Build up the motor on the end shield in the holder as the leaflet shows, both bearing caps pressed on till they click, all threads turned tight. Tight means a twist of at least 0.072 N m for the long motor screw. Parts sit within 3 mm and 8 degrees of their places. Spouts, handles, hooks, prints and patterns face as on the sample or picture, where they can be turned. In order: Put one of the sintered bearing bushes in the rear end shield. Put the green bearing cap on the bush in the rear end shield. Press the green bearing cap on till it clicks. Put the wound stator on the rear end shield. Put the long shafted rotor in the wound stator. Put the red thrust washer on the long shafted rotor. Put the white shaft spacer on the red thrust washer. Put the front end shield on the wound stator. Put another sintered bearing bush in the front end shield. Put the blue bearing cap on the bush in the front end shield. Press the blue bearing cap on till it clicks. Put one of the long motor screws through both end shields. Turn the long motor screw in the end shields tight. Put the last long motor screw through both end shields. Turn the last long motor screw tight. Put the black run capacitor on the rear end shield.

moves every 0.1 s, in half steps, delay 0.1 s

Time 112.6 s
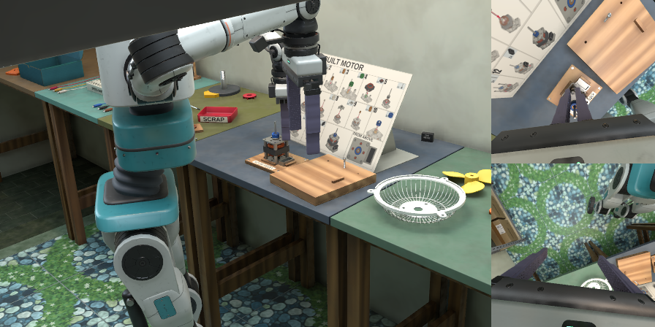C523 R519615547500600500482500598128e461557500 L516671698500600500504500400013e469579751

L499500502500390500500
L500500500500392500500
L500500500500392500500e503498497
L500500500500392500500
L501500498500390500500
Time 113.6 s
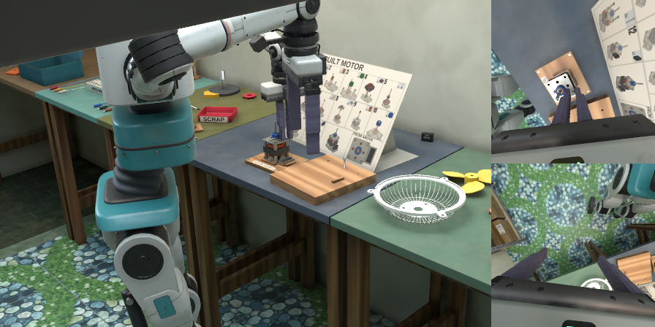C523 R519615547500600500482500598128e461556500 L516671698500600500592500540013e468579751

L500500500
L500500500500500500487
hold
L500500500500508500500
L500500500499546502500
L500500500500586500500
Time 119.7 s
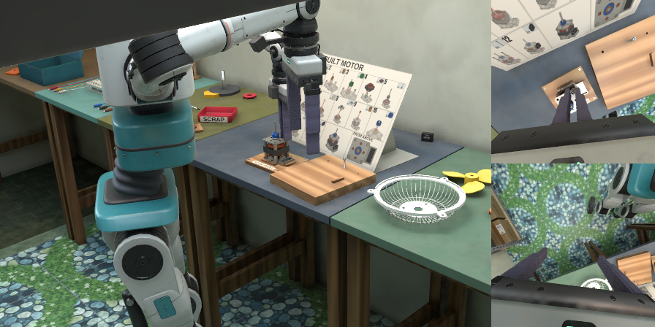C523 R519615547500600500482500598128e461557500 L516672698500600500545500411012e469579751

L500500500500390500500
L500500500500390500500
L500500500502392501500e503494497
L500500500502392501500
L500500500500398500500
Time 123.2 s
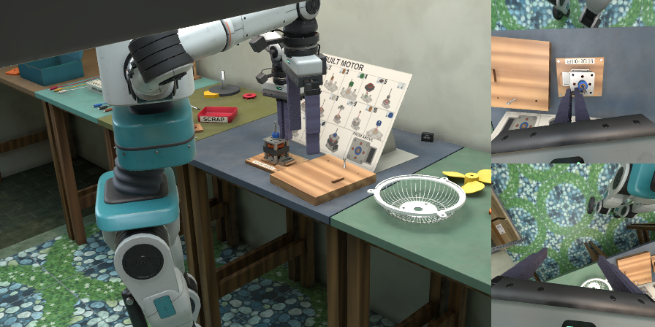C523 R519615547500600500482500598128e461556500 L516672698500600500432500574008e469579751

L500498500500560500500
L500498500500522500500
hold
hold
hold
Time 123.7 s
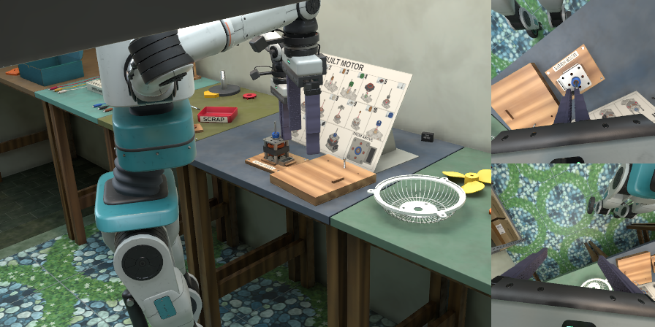C523 R519615547500600500482500598128e461557500 L516672698500600500474500596008e469578751

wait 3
L500496500
hold
hold
L500496500500530500500
L500496500500562500500
L500496500500572500500
L500498500500572500500
L500498500500572500500
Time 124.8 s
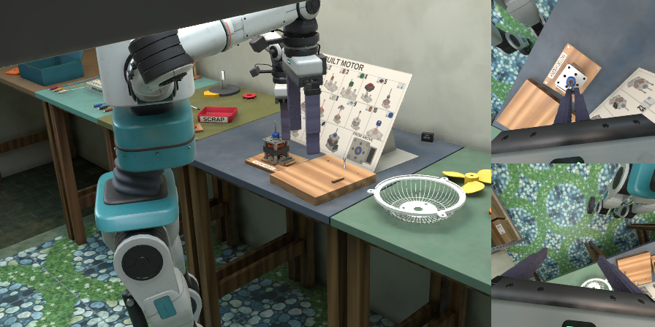C523 R519615547500600500482500598128e461557500 L516671698500600500517500599008e468579751

L500496500500568500500
L500496500500542500500e500492500
hold
hold
hold
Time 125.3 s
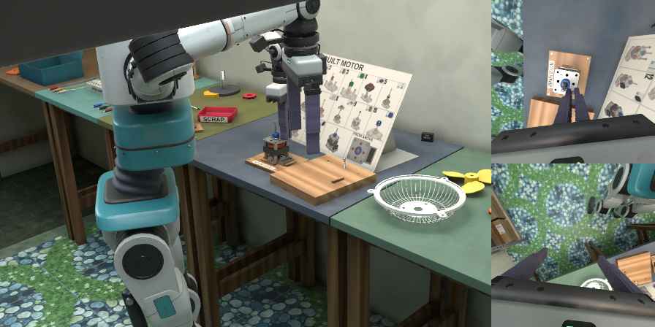C523 R519615547500600500482500598128e461556500 L516671698500600500553500585008e468579751

L500498500500500500510
L500498500500500500505
hold
hold
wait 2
L498500499500494500500
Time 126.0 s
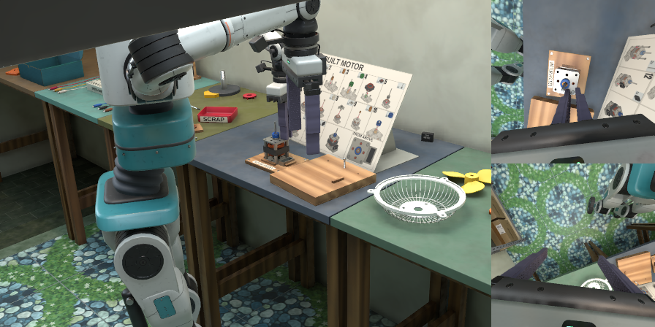C523 R519615547500600500482500598128e461556500 L516671698500600500553500585013e469578751

L498500499500456500500
L500500500500414500500
L500500500500396500500
L500500500500394500500e500496500
L500500500500394500500
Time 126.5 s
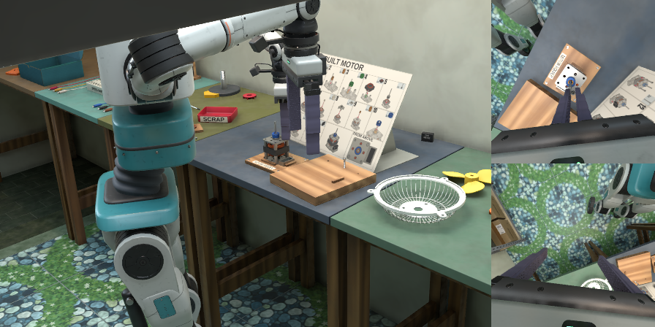C523 R519615547500600500482500598128e461556500 L516671698500600500502500600013e468579751

L500500500500394500500
L500500500499394502500e500498500
L500498500500394500500
L500498500500394500500
L500500500500394500500
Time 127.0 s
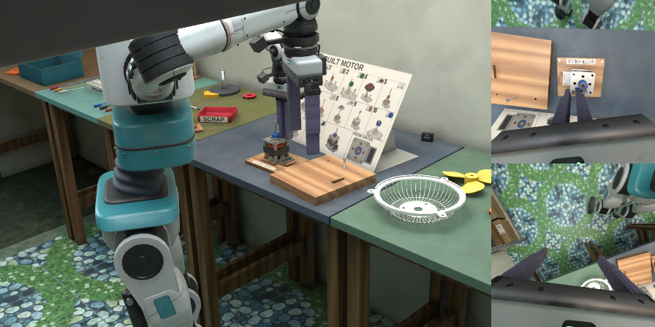C523 R519615547500600500482500598128e461557500 L516671698500600500416500555013e469579751

L500500500500394500500e500498500
L500500500500400500500
L500500500500438500500
hold
hold
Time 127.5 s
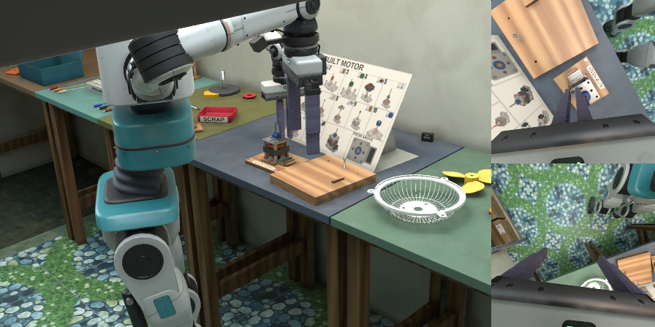C523 R519615547500600500482500598128e461556500 L516671698499600500404499471013e469579751

hold
hold
hold
L501502498
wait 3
L499500502500498500487
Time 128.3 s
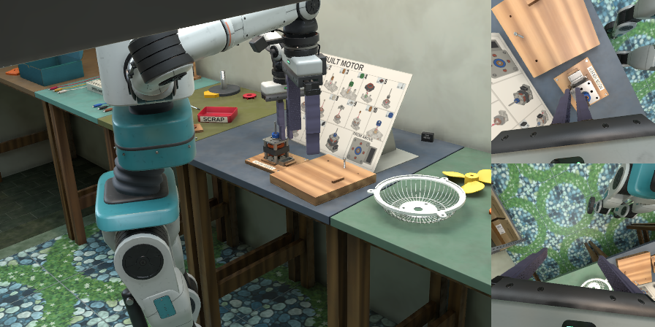C523 R519615547500600500482500598128e461556500 L516671698500600500405500470013e469579751

L499500502501506498500
L500500500501544498500
L500500500500582500500
L500500500499598502500e500496500
L500500500499602502500
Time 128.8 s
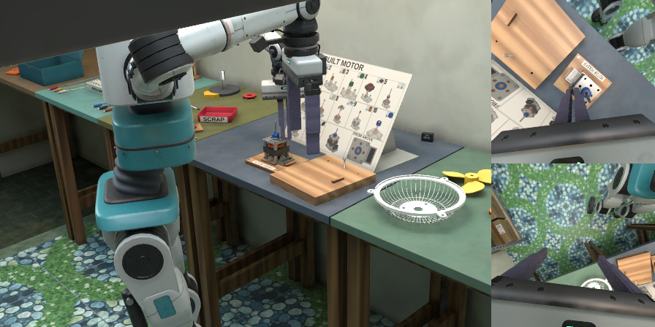C523 R519615547500600500482500598128e461556500 L516671698500600500401500511007e468579751

L498500499500602500500
L498500499500602500500e500498500
L498500499500604500500
L498500499500596500500
L498500499500558500500
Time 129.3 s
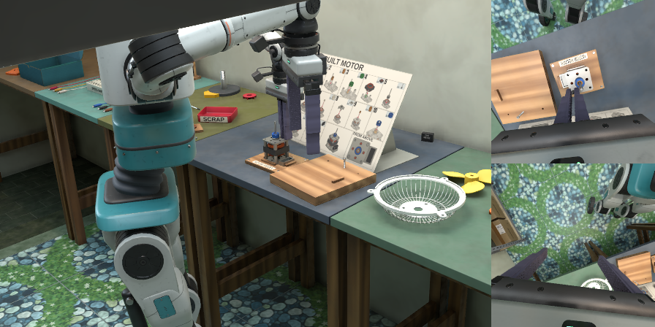C523 R519615547500600500482500598128e461556500 L516671698500600500454500589007e468579751

L498500499502520501500
hold
L498500499499500502500
hold
hold
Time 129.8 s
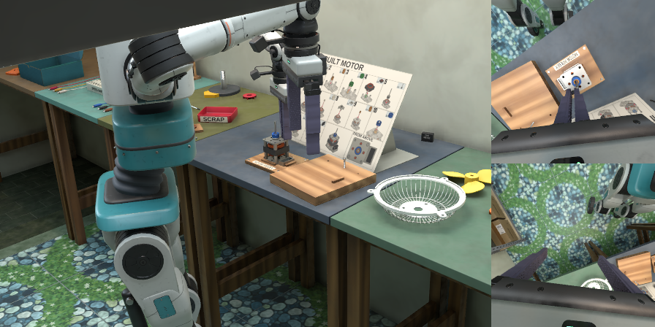C523 R519615547500600500482500598128e461556500 L516671698500600500470500595007e469579751

L498500499500530500500
L498500499500562500500e501494498
L498500499500572500500
L497500501500572500500
L497500501500572500500
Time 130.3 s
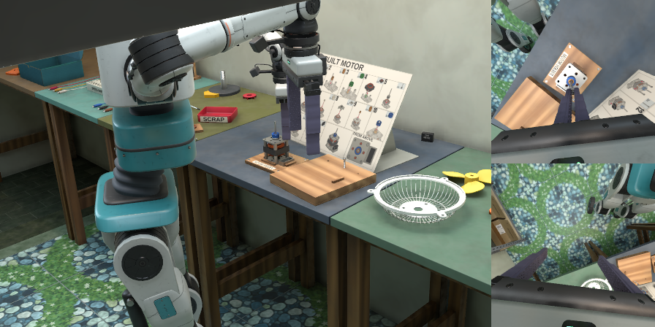C523 R519615547500600500482500598128e461557500 L516671698500600500513500599007e469579751

L497500501500566500500
L497500501502542501500
hold
hold
L497500501499500502510
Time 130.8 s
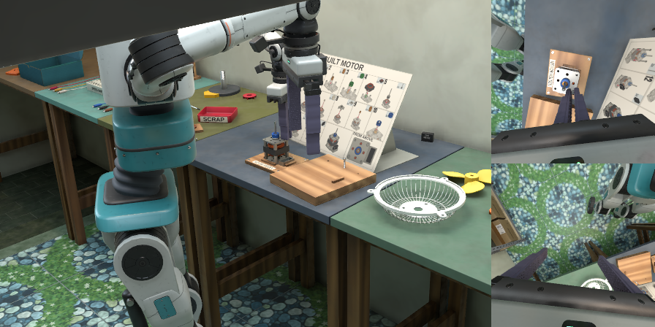C523 R519615547500600500482500598128e461557500 L516671698501600500550500586007e468579751

L497500501499500502505
hold
hold
hold
hold
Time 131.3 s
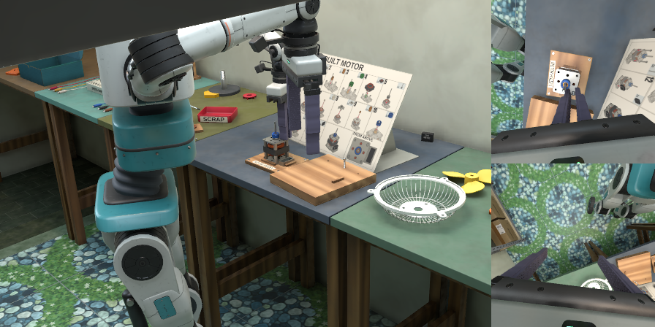C523 R519615547500600500482500598128e461557500 L516671698500600500551500586012e468579751

L502500501500492500500
L502500501500454500500e503494497
L500500500500414500500
L500500500500398500500
L500500500502394501500
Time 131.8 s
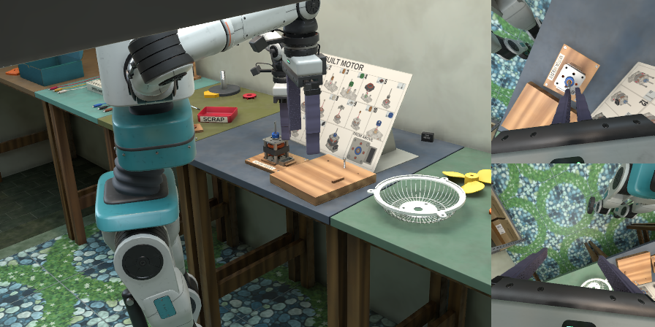C523 R519615547500600500482500598128e461556500 L516671698500600500509500600012e468579751

L500500500502394501500e503498499
L500500500500394500500
L500500500501394498500
L500500500501394498500e501496498
L500500500498392499500
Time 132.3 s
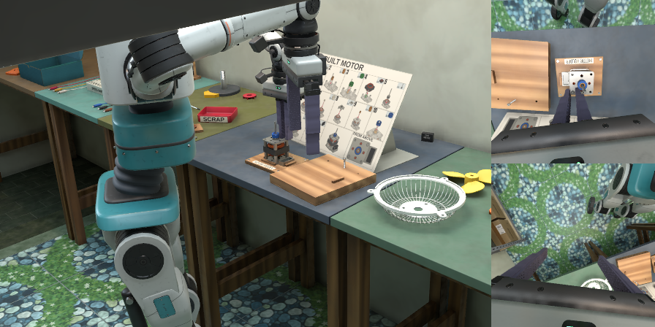C523 R519615547500600500482500598128e461556500 L516671698500600501420500560012e469579751

L501500498498392499500
L500500500500394500500
L500500500500402500500e503498497
L500500500500440500500
L500500500500480500500
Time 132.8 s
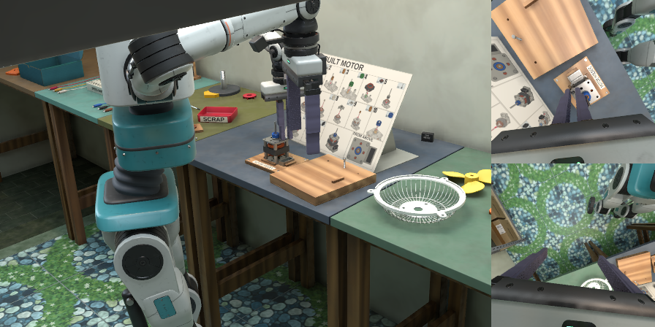C523 R519615547500600500482500598128e461556500 L516671698500600500405500470012e469579751

hold
L500500500500500500500
L500500500500500500488
hold
hold
hold
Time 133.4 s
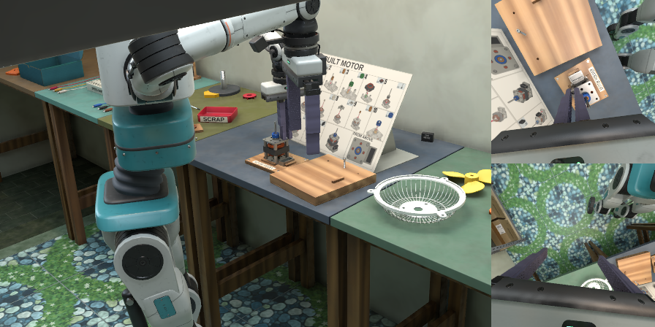C523 R519615547500600500482500598128e461556500 L516671698500600500406500466008e469579751

L500500500500508500500
L500500500500544500500
L500500500500582500500
L500500500500598500500
L500500500500602500500e500498500
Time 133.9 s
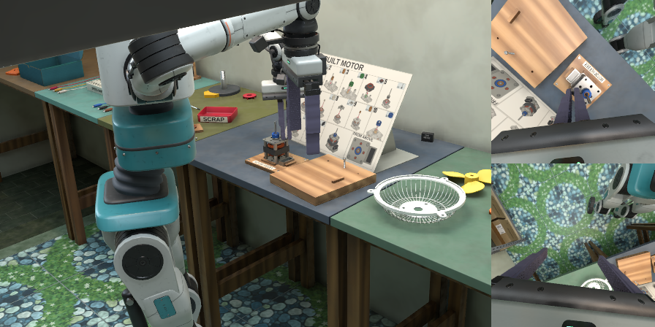C523 R519615547500600500482500598128e461557500 L516671698500600500400500507008e469579751

L500500500500604500500
L500500500500604500500
L500500500500604500500e500498500
L500500500500596500500
L500500500502560501500
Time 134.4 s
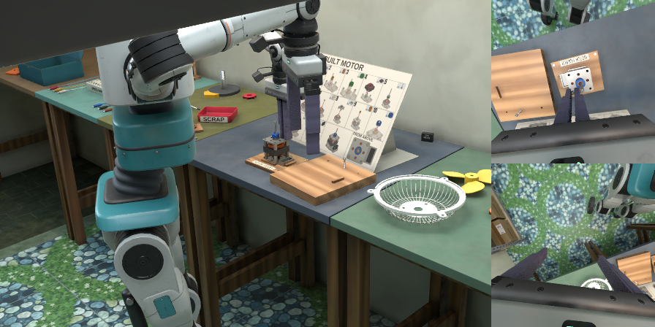C523 R519615547500600500482500598128e461556500 L516671698500600500450501587008e468579751

hold
L500500500500504500500
hold
hold
L500500500500530500500
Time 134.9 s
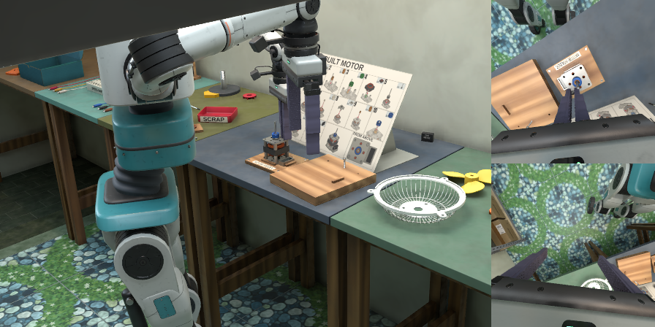C523 R519615547500600500482500598128e461556500 L516671698500600500466500594008e469579751

L500500500500562500500
L500500500500572500500e500498500
L500500500500572500500
L500500500500572500500
L500500500500568500500
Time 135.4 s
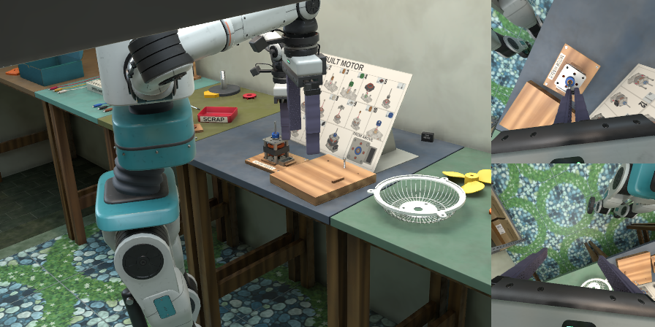C523 R519615547500600500482500598128e461556500 L516671698500600500522500597008e469579751

L500500500500544500500
hold
hold
hold
L499500502500500500510
L499500502500500500505e501492498
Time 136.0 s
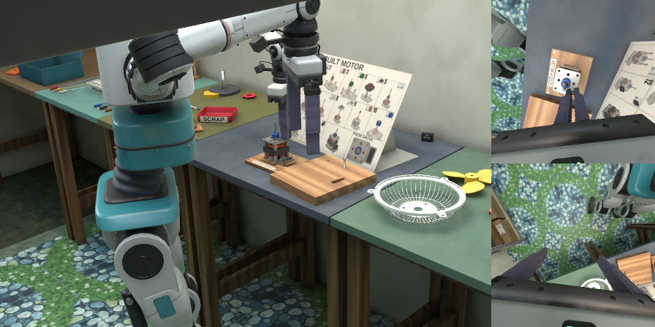C523 R519615547500600500482500598128e461556500 L516671698500600500547500588007e469579751

hold
hold
L500500500
hold
L500500500500476500500
L500498500500430500500
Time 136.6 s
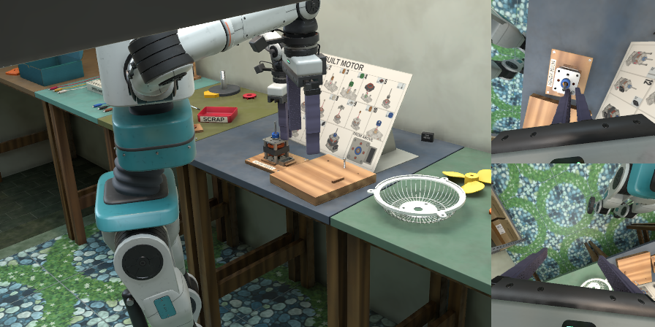C523 R519615547500600500482500598128e461557500 L516671698500600500547500588012e469578751

L500496500500400500500
L500496500500392500500e500496500
L500496500500392500500
L501496498500392500500
L500498500500390500500
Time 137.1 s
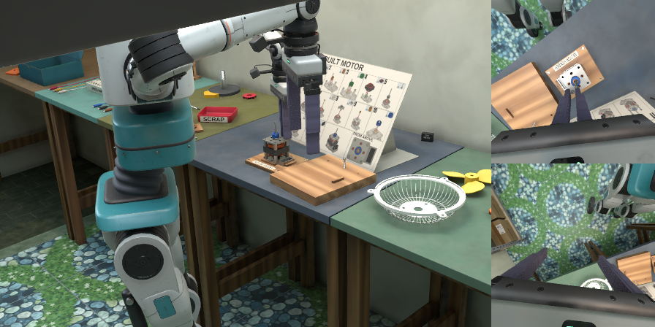C523 R519615547500600500482500598128e461556500 L516670698500600500463500593012e468578751

L500496500500390500500e501492498
L500490500500416500500
L501480498500462500500
L504462499500486500509
L510440501500486500500
